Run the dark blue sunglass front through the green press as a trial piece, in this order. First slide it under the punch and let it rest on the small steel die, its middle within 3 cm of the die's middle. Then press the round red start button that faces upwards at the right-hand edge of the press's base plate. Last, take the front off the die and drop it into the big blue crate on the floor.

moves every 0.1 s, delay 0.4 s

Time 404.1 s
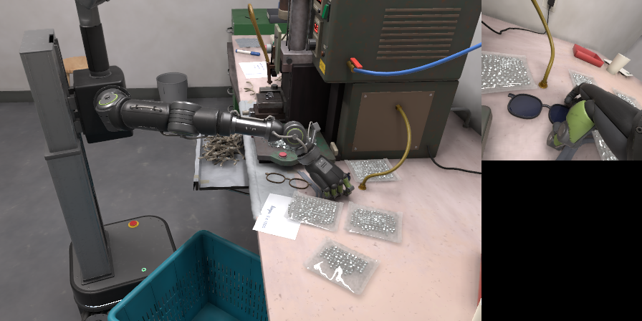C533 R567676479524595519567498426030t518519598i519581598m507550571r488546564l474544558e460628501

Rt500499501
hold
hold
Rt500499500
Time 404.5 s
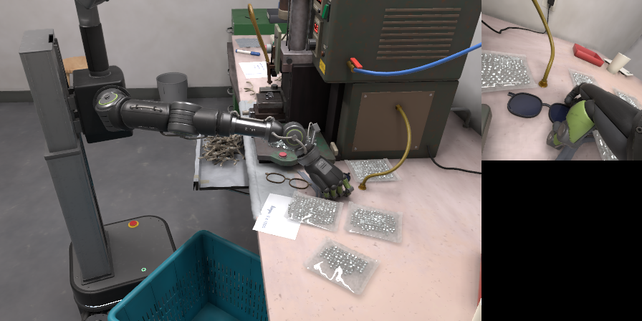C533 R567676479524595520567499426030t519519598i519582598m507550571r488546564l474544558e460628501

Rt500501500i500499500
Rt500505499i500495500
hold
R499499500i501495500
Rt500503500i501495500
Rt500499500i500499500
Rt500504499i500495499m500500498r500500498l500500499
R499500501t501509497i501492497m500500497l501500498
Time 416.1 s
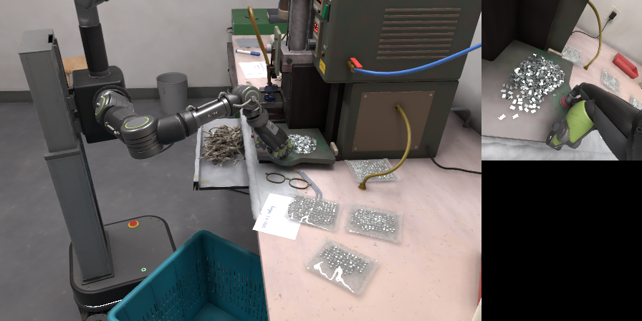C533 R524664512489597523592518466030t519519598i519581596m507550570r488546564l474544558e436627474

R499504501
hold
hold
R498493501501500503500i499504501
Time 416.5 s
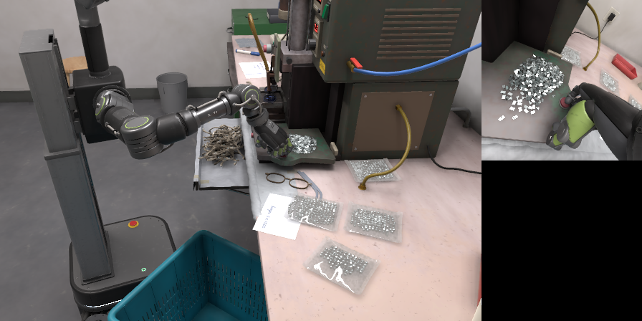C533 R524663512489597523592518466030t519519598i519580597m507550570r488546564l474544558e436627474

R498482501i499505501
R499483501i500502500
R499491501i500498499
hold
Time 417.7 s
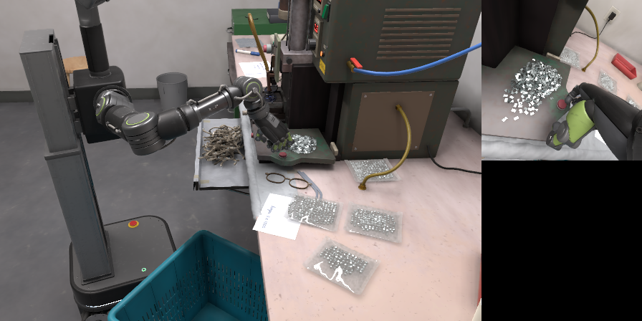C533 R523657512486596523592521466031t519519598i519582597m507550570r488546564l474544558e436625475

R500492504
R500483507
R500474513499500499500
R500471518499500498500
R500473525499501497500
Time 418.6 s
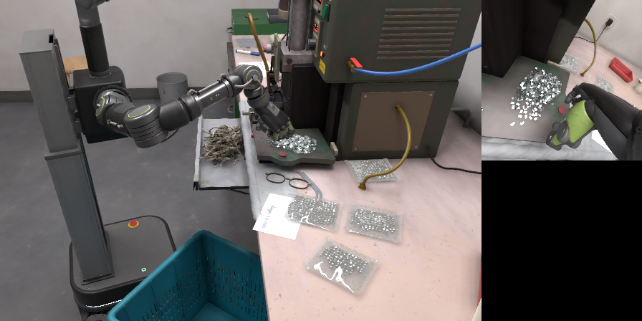C533 R524647518488597523592519466031t519519598i519582597m507550570r488546564l474544558e439618479

R497498539499502494500
R497499539499502493500e509490514
R497498537499502493500e509491515
R498499530499502495500
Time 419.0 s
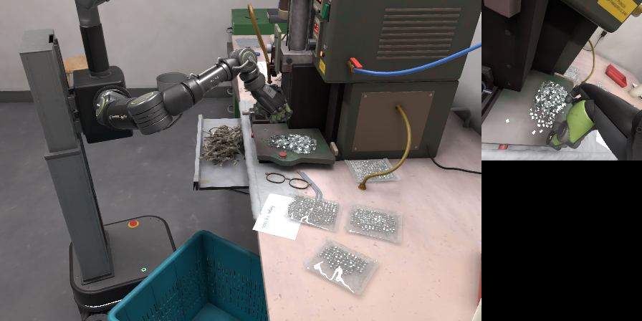C533 R524642533496598521592512463031t519519598i519582597m507550570r488546564l474544558e442612484

R498499523499501496500
R498499512
R499499504
hold
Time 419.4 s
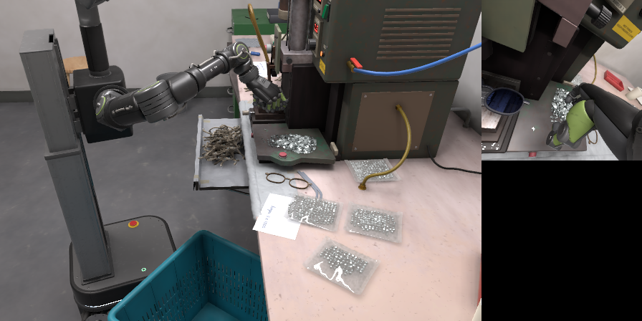C533 R523642548506598519592502460031t519519598i519582597m507550570r488546564l474544558e445607490

hold
hold
R499499507
R500499513
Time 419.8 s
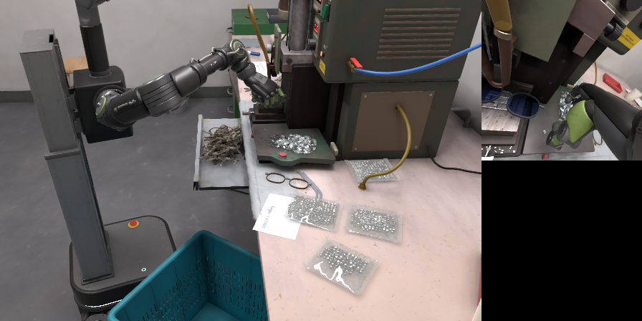C533 R523642552509598519591500459031t519519598i519582597m507550570r488546564l474544558e446606492

R501500521501500499500
R502500526502500499500
R502499529502500499500
R502500529
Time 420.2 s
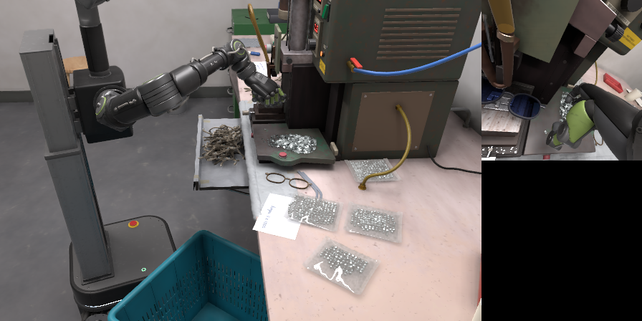C533 R523642556509598519591500459031t519519598i519582597m507550570r488546564l474544558e447605494

R502503523501500499500
R501505517501500499500
R500506510
R499506504e503504500
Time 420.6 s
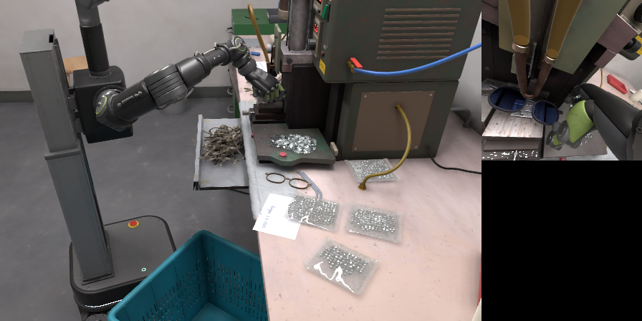C533 R524642566509597521591500459031t519519598i519582597m507550570r488546564l474544558e450602502

hold
hold
R499499501
hold
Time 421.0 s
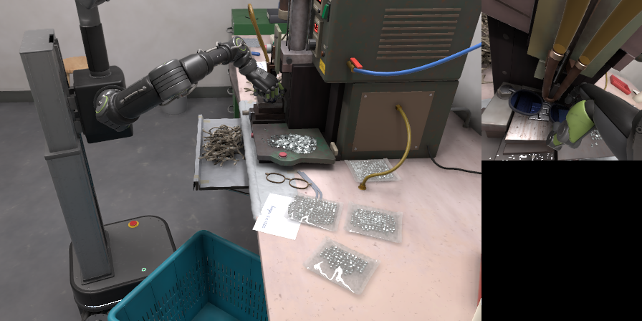C533 R525645571510597522591500459031t519519598i519582597m507550570r488546564l474544558e451602505

Rt499503499i500497500
Rt499505499i500495500
hold
Rt500504500i500495501
Ri500495500
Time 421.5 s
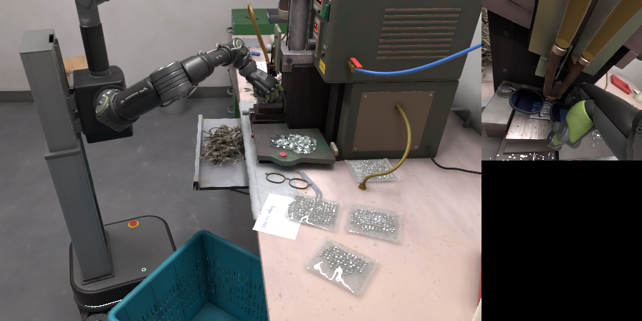C533 R525645571510597522591500459030t519519598i519582597m507550570r488546564l474544558e452602505

Rt501500500i500498500
Rt501504498i501495498m500500498r500500498l500500498
R500500501t501509496i501492497
Rt501511496i502491497m500500497r500500498l501500498
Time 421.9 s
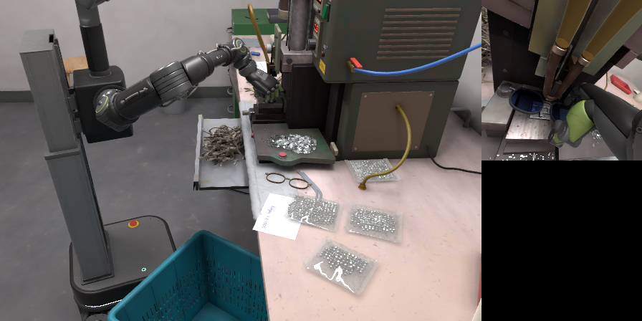C533 R525645571510597522591500459024t518523598i519577598m507550570r488546564l474544558e452602505

Rt501512496i502488497m500500497r500500498l501500498
R499499500r500500498
Rm500500497r500500498l500500498
Rr500500498l500500498
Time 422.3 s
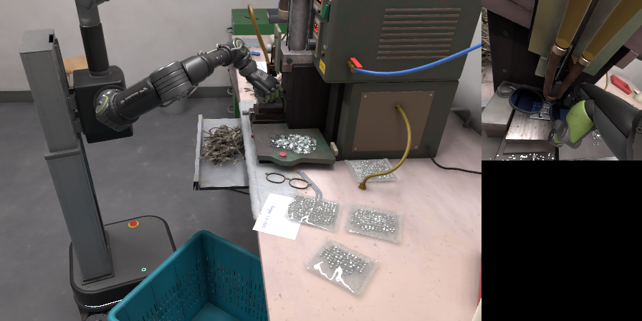C533 R525645571510597522591500459024t519523597i520577598m507550568r488546562l474544556e452602505

hold
R499496500m500500498r500500498l500500498
R498493499
R498492499
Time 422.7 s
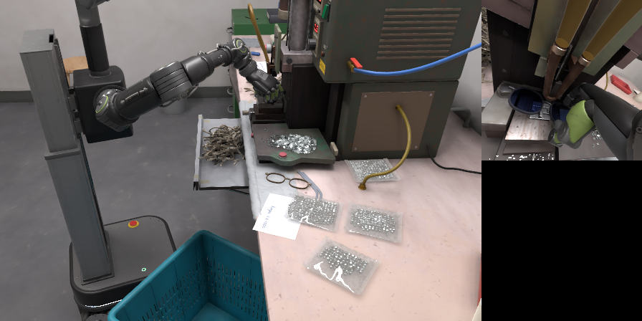C533 R525645571510597522591500459024t518523598i520577598m507550565r488546560l475544554e452602505

R499493499m500500498r500500498l500501499
R499495500
R499497500
hold
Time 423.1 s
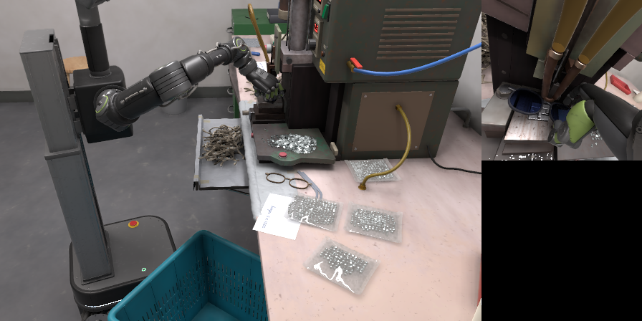C533 R525643570510597522591500459024t518523598i520577598m507550563r488546558l475544552e451602505

hold
R498499494499500500500
R497499485498501501500
R496498475496502502500
R495498468496502502500
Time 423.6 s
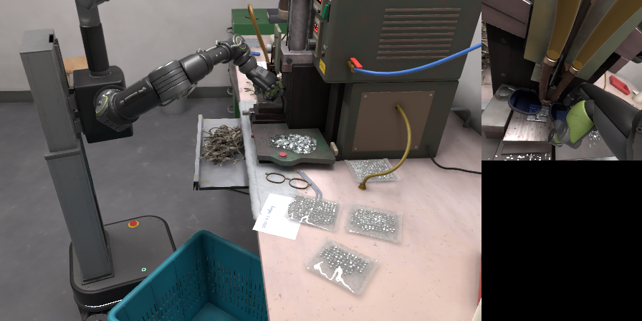C533 R525642570510597522591500459024t518523598i520577598m507550562r488546556l474545551e451601505

R494498461497503502500
R493497457498503501500e488513470
R492497455499503500500
R490498455500503500500
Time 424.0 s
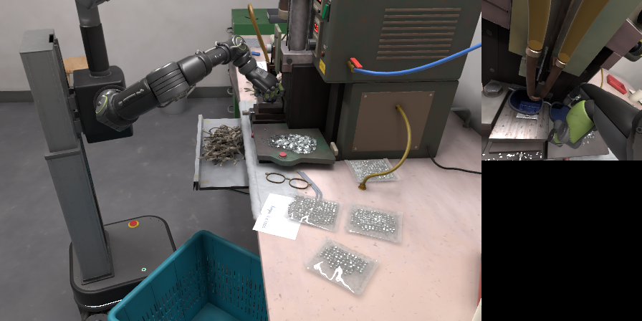C533 R524642562509598518591500458024t518523598i520577598m507550562r488546556l474545551e448602499

R486500454500503500500
R481501455499503501500
R476502455e481543470
R472504455e480552473
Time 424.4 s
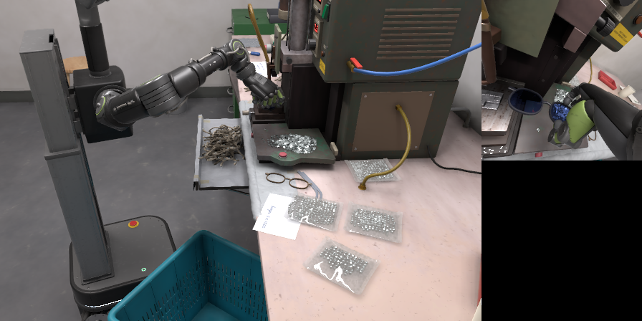C533 R521641544509598516589500454024t518523598i520577598m507550562r488546556l474545551e442609486

R470505454499502501500
R469505455
R469505455498501501500e472546489
R470505455498501501500e470537493
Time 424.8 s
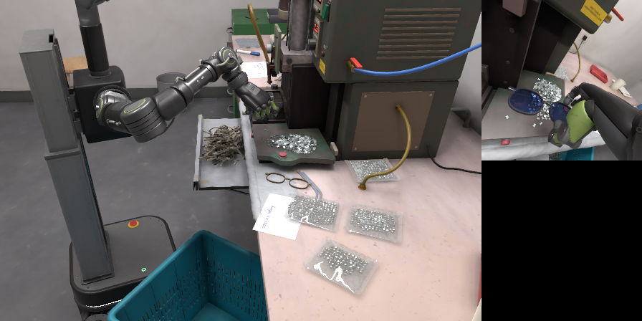C533 R513642524509598516587500451024t518523598i520577598m507550562r488546556l474545551e434626473

R469505454e468534496
R469505454499501501500e465530498
R470508455499502501500
R471513456499502502500e464524504
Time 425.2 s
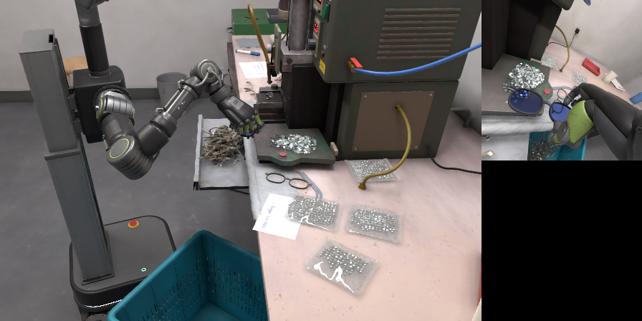C533 R500644505509599515587500450024t518523598i520577598m507550562r488546556l474545551e422645468

R473521460e463521507
R475528463499502503500e458517508
R480537469500502503500e458513510
R485544475501502504500
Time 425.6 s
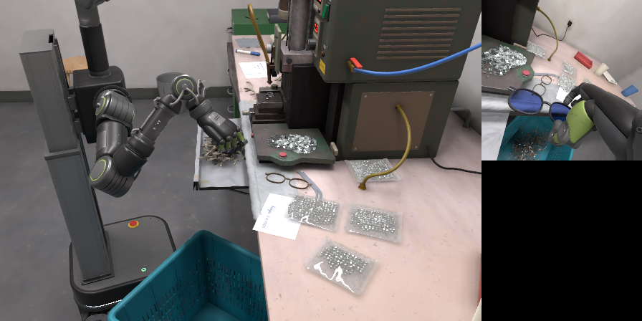C533 R488648486509599514586500448024t518523598i520577598m507550562r488546556l474545551e407658469

R490549483501503504500
R494551490501503504500
R498554496502502504500e475497507
R500554498502502504500e476480499
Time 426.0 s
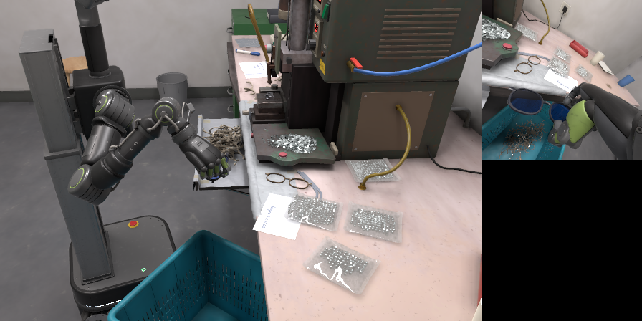C533 R478661471505599514584503446024t518523598i520577598m507550562r488546556l474545551e390664473

R500554499502503504500e482472494
R500554500502503504500e490473492
R500555500502503503500e501471489
R501554499502502503500e509472487
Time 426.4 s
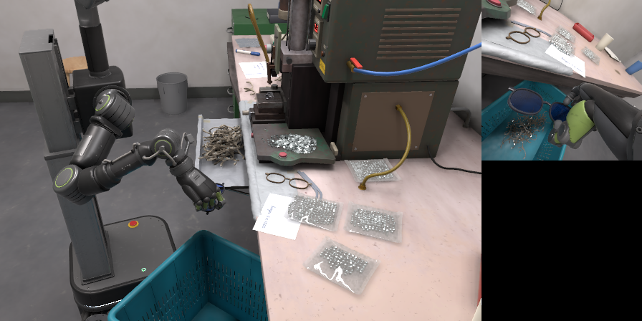C533 R476684467499599517582510444024t518523598i520577598m507550562r488546556l474545551e380663476

R501555499502502504500e519474485
R501555499502503504500e525484487
R501554500502503504500e526497491
R501553500501503503500
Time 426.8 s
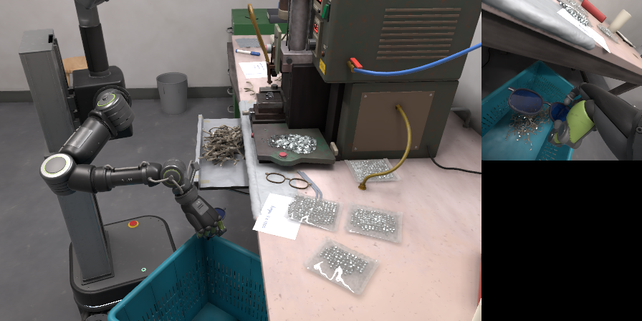C533 R475707466495598520579516441024t518523598i520577598m507550562r488546556l474545551e379651471

R501555500501502503500
R501554499502502504500
R501551499502502504500e533514500
R501546499501502503500e530516503
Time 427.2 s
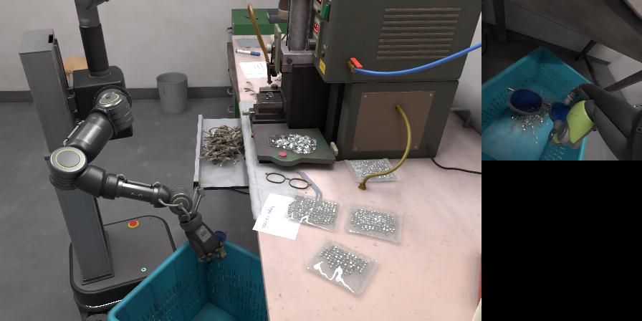C533 R475733465489597523575524439024t518523598i520577598m507550562r488546556l474545551e390648467

R501533499500502502500
R500521499
R499510500
R500503500500500500500
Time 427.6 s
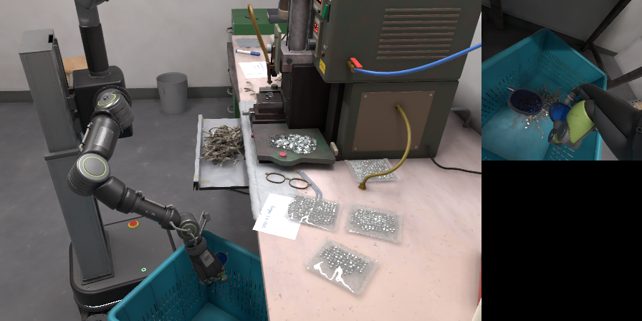C533 R475753465484595526573529438024t518523598i520577598m507550562r488546556l474545551e403654467

R500499501
hold
Rt502509497i501491497r500501499
Rt500503499i500497499r500500499
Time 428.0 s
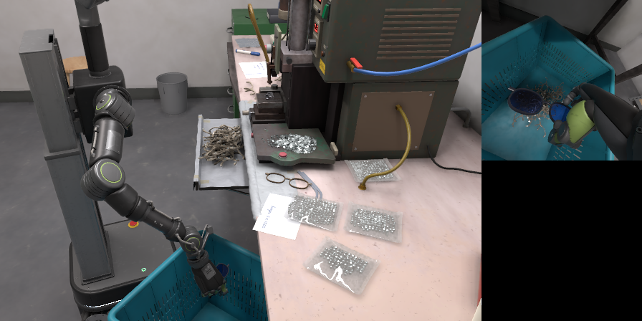C533 R475761464483595527571530437024t518523598i520577598m507550562r488546556l474545551e407656468

Rt500499500i500501500r500499500
Rt500498500i500502500r500499500
Rt500497500i500503500
Rt500495501i499506499m500500503r500500502l500500501
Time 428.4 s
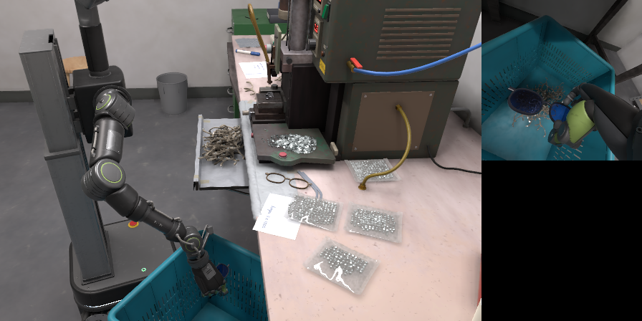C533 R475761464483595527571530437024t519523598i520577598m507550562r488547556l474545551e407656468

Rt498490508i497510506m500499506r500501504l500498502
Rt498490511i497511510m500499506l500499504
Rm500500506r500500503
Rl500500502
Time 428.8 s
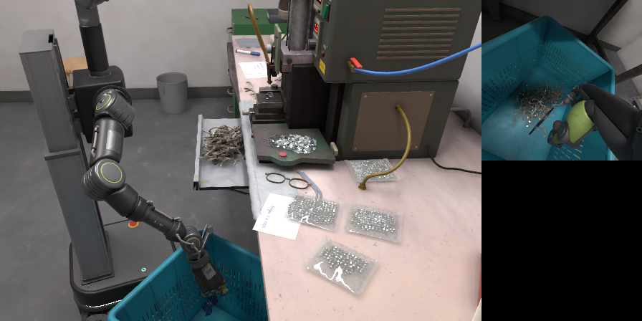C533 R475761464483595527571530437027t519521598i520579598m507550562r488546556l474545551e407656468

Rt500498502r500499504l500500503
Rt500499501r500500503
R500498500m500500501
R500493501
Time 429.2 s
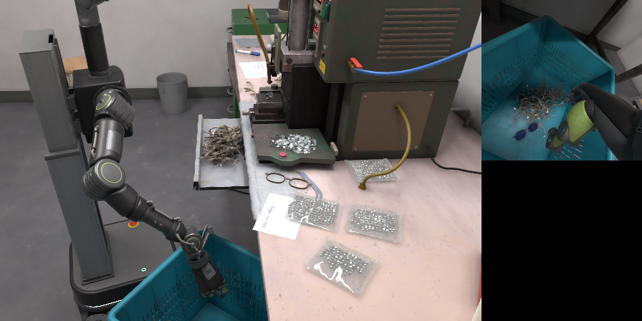C533 R475761464483595527571530437043t517510608i517591607m507550569r488546560l474544555e407656468

R500485501
R499473501
R499463501
R500457501e476489498
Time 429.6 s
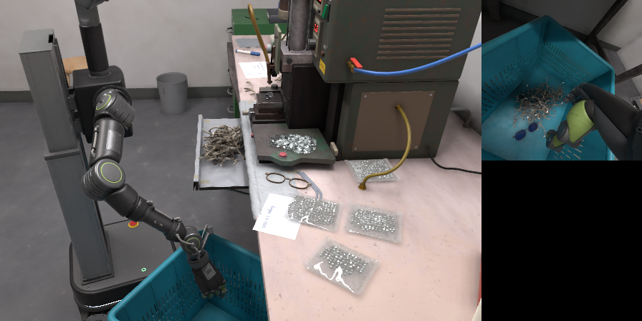C533 R475760465483595527571530437045t517509610i517591608m507550571r488546563l474544558e406655468

R501458500
R500466500
R500478501
R500489501
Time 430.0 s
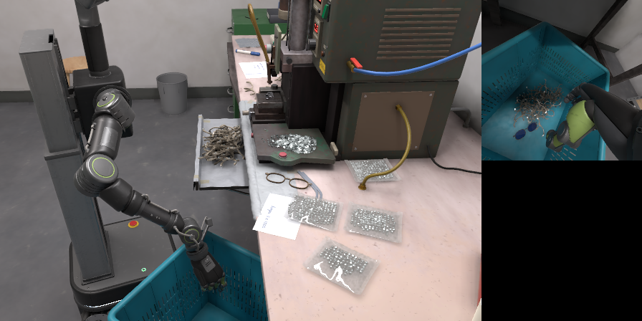C533 R475748465484595527571530437045t516509610i517591608m507550571r488546563l474544558e399650466

hold
hold
hold
hold
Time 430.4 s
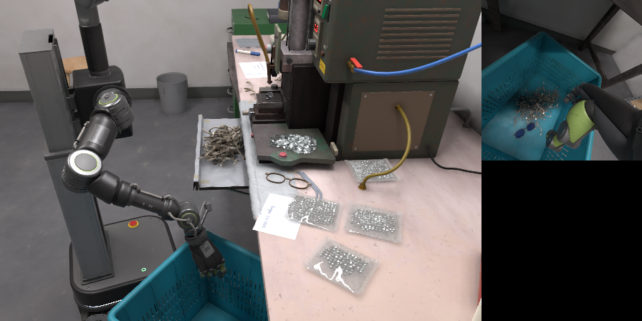C533 R475736465484595527571530437045t516509610i517591608m507550571r488546563l474544558e394648466

hold
R501500501
hold
hold
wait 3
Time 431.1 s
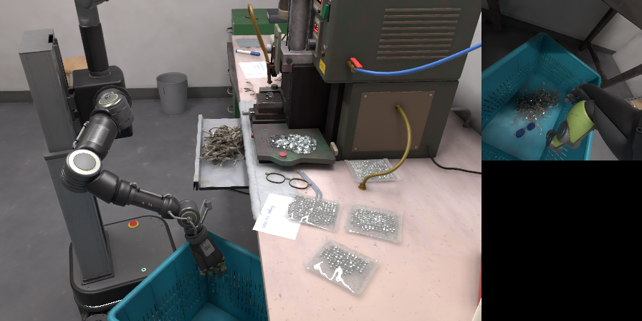C533 R475736465483595527571530437045t516509610i517591608m507550571r488546563l474544558e395648466

hold
hold
hold
hold
